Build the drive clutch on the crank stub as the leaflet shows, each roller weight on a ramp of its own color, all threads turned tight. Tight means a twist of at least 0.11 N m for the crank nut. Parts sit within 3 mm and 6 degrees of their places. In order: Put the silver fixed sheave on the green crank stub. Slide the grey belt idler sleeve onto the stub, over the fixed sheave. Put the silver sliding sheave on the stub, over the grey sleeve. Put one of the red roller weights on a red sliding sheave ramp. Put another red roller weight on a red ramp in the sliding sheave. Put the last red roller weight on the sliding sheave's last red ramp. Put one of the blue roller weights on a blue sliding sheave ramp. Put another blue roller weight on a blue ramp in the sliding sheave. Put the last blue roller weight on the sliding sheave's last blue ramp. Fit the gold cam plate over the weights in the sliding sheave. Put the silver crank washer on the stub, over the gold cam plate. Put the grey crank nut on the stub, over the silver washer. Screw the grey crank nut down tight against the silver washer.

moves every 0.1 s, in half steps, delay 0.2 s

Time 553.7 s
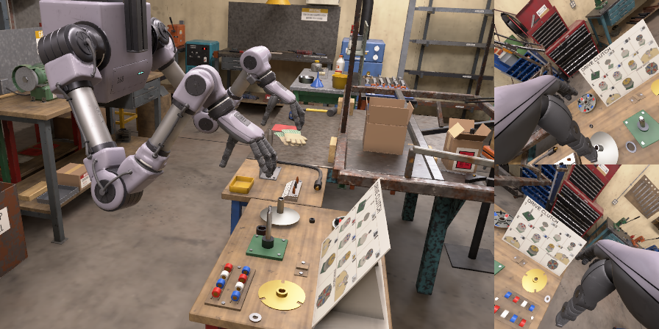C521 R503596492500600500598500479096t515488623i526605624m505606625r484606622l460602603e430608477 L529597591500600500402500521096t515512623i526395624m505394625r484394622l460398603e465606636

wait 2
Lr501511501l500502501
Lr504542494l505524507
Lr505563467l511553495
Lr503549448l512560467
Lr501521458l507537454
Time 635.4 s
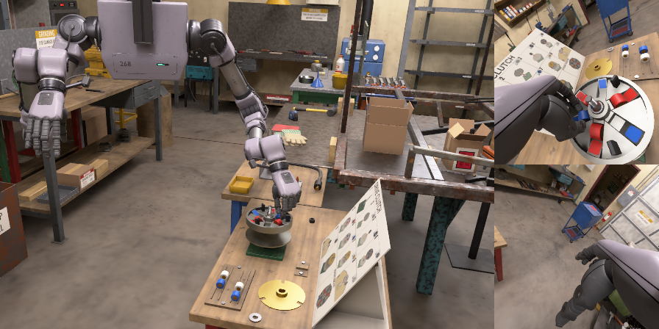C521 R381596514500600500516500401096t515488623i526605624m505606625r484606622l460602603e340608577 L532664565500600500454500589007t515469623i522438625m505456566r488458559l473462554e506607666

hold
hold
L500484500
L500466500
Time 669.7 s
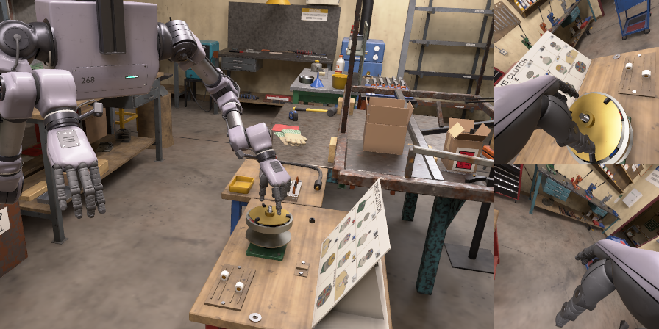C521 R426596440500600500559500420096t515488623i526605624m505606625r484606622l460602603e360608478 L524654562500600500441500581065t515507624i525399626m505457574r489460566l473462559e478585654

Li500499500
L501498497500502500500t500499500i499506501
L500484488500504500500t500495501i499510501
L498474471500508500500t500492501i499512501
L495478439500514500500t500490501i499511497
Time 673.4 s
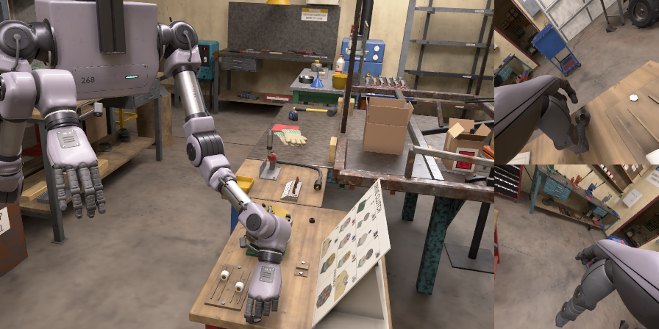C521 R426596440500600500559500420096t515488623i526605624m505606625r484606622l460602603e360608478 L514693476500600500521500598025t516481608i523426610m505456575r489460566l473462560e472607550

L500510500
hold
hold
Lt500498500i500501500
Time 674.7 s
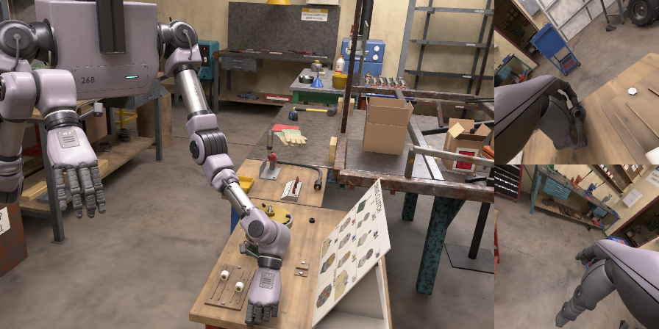C521 R426596440500600500559500420096t515488623i526605624m505606625r484606622l460602603e360608478 L514696476500600500521500598016t516476608i523434609m505456575r489460566l473462560e475604548

Lt500497498i500502498m500500497r500500497l500500497
Lt500495499i500504499m500500497r500500497
Lm500500497r500500497l500500497
Li500505498m500500497r500500497l500500498
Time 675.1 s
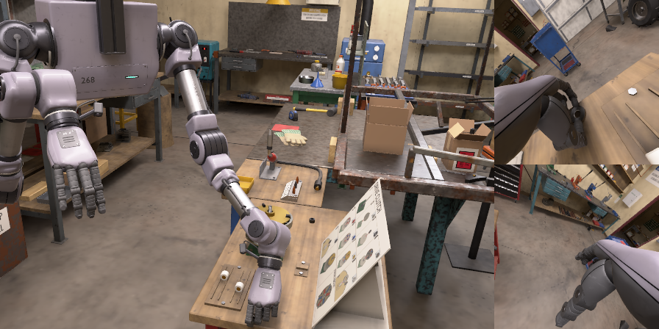C521 R426596440500600500559500420096t515488623i526605624m505606625r484606622l460602603e360608478 L514696476500600500521500598015t516475608i523435609m505456572r489460564l473462558e475604548

Lt501494499i500506498m500500497r500500497l500500498
L500500500m500500497r500500497l500500498
L500496500
L500492500m500500497r500499497l500499498
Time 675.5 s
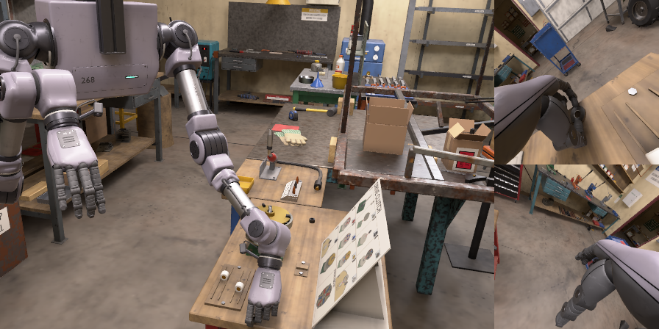C521 R426596440500600500559500420096t515488623i526605624m505606625r484606622l460602603e360608478 L514696476500600500521500598014t515475608i523435609m505456568r489460560l473462555e475605548

L499484498
L498476501t501493498i500506498m500500497l500499498
L501470513500494500500m500499498r500499499l500499498
L504468533500486500500
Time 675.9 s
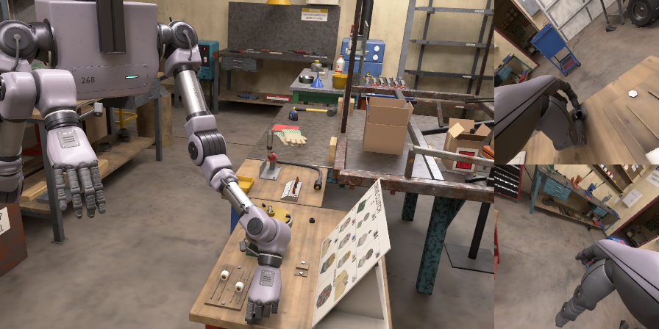C521 R426596440500600500559500420096t515488623i526605624m505606625r484606622l460602603e361608478 L514694476500600500521500598014t516474609i522436609m505456565r488459557l473461553e474606549

L506462562500480500500
L508450585500478500500m500500499r500499499l500499499
L510446600500476500500
L512444606500472500500
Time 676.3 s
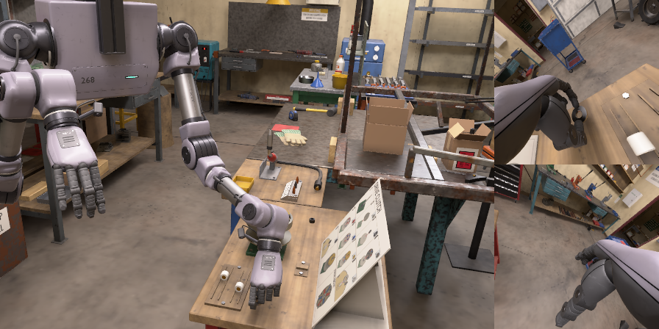C521 R426596440500600500559500420096t515488623i526605624m505606625r484606622l460602603e360608478 L515686485500600500511500599014t516474609i522436610m505455563r488458556l472460551e467613560

L511444609500468500500
L511446609500462500500
L513446607501458502500
L512446610501456502500
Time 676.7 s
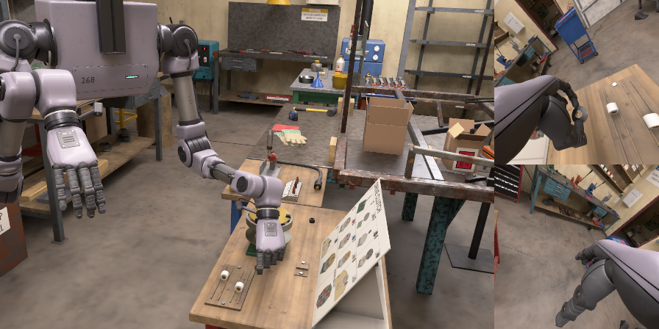C521 R426596440500600500559500420096t515488623i526605624m505606625r484606622l460602603e360608477 L517675506501600500490500600014t516474609i522436610m505455563r488457556l472460550e460620584

L512444610500456500500
L512446610500456500500
L513444607500456500500
L514446609500458500500
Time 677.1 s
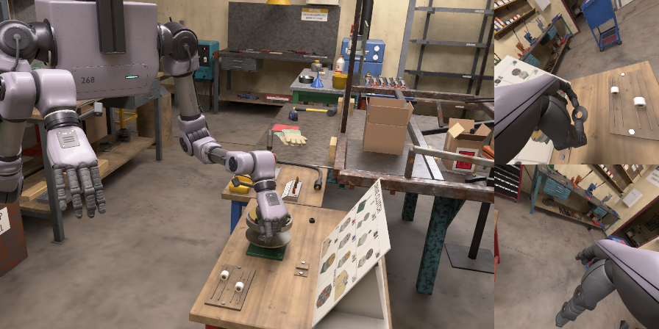C521 R426596440500600500559500420096t515488623i526605624m505606625r484606622l460602603e360608477 L519663528500600500460500592014t516474609i522436610m505455563r488457556l472460550e457619608

L512448606500464500500
L511454601500468500500
L510470584500474500500
L507492560501480502500
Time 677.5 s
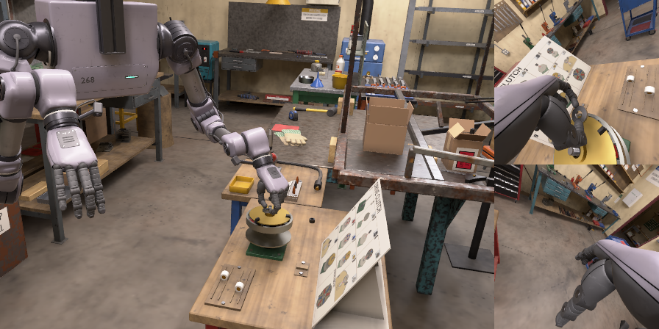C521 R426596440500600500559500420096t515488623i526605624m505606625r484606622l460602603e360608477 L522652550501600500436501577014t516474609i522436610m505455563r488457556l472460550e463607636

L503514536501486502500
L502526518500490500500
L500522507
hold
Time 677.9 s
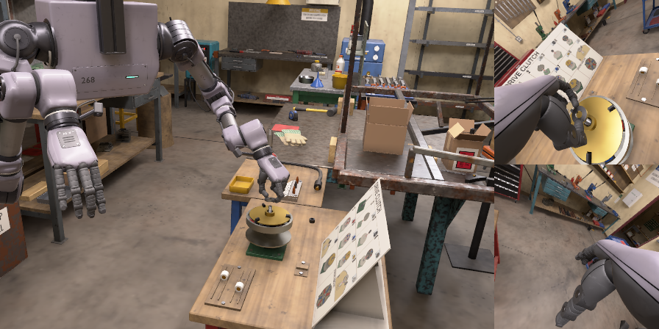C521 R426596440500600500559500420096t515488623i526605624m505606625r484606622l460602603e360608478 L523651562500600500427500568014t516474609i522436610m505455563r488457556l472460550e472590652

hold
hold
hold
hold
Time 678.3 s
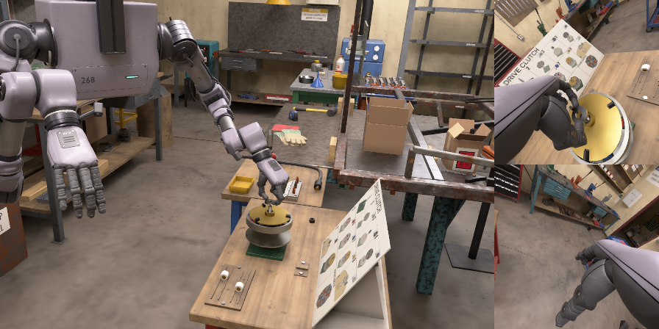C521 R426596440500600500559500420096t515488623i526605624m505606625r484606622l460602603e360608478 L523653562500600500426500567014t516474609i522436610m505455563r488457556l472460550e469592651

hold
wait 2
L502502499505500504500
L504506500509500506500
L506508499511498510500
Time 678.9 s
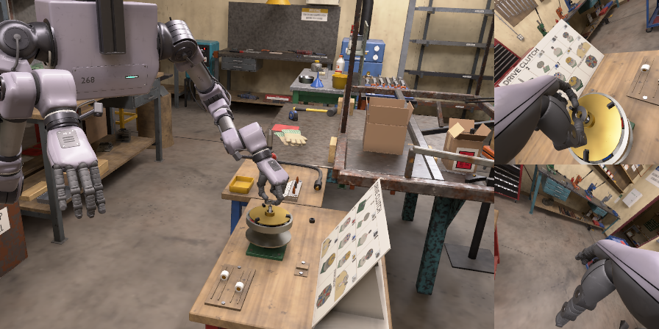C521 R426596440500600500559500420096t515488623i526605624m505606625r484606622l460602603e360608478 L523653562500600500426500567014t516474609i522436610m505455563r488457556l472460550e469592651

L506508499511500510500
L504510500507500507500
L502512499504500502500
L498516501
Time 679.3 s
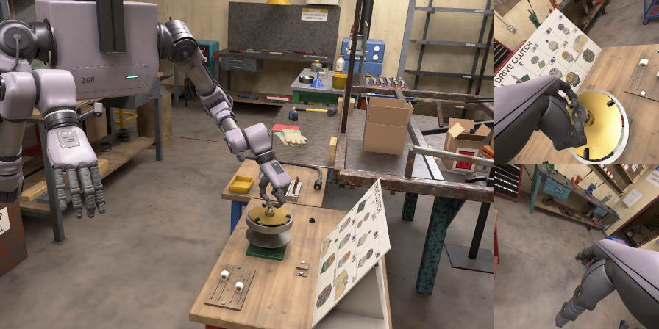C521 R426596440500600500559500420096t515488623i526605624m505606625r484606622l460602603e361608478 L524655562494600507426491567014t516474609i522436610m505455563r488457556l472460550e471595648

L499516498
L500516500
L501514502
L500514500
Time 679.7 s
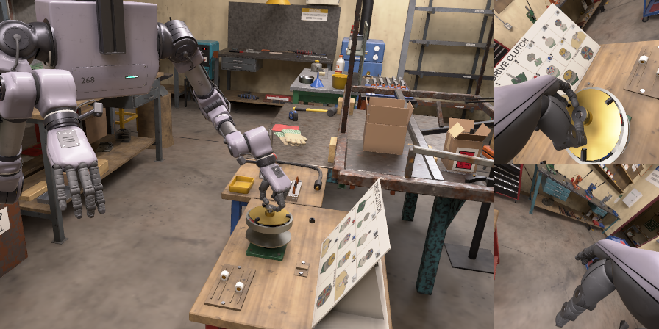C521 R426596440500600500559500420096t515488623i526605624m505606625r484606622l460602603e361608478 L524658562493599508426490567014t516474609i522436610m505455563r488457556l472460550e469598645

L500514500
hold
L500504500
hold
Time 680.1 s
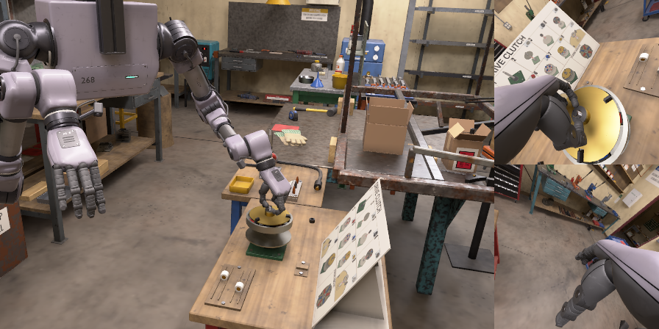C521 R426596440500600500559500420096t515488623i526605624m505606625r484606622l460602603e361608478 L524661562493599508426490567014t515474609i522436610m505455563r488457556l472460550e467600644

hold
L500500500
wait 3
Lt500496499i500504499
Lt500499500i500501500
Lt500501500i500499500
hold
Lt500502500i500498500
